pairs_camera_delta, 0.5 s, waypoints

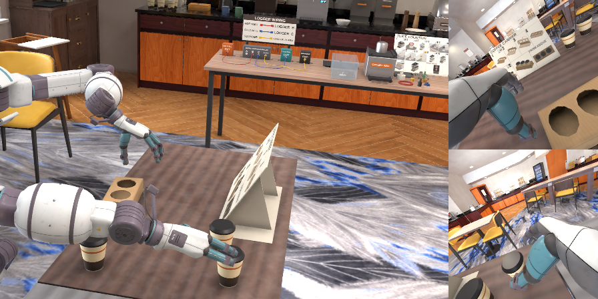R -30 260 1416, 47 35 81, 80 23 -56, 100, tips 21 -2 153, 30 118 154, 6 118 155. L -303 35 1961, 13 92 36, -99 8 13, 100, tips 22 2 153, 30 -118 154, 5 -119 155. Base. Camera 921, 6 -92 -38

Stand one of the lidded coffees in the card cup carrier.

R: position x=+5 y=+11 z=-1 rotation rx=+3.0 ry=+6.1 rz=+3.8 grip=-1 thumb thumb_x=+0 thumb_y=+0 thumb_z=+0 index index_x=+0 index_y=+0 index_z=+0 middle middle_x=+0 middle_y=+0 middle_z=+0 | L: position x=+0 y=+0 z=+0 thumb thumb_x=+0 thumb_y=+0 thumb_z=+0 index index_x=+0 index_y=+0 index_z=+0 middle middle_x=+0 middle_y=+1 middle_z=+0
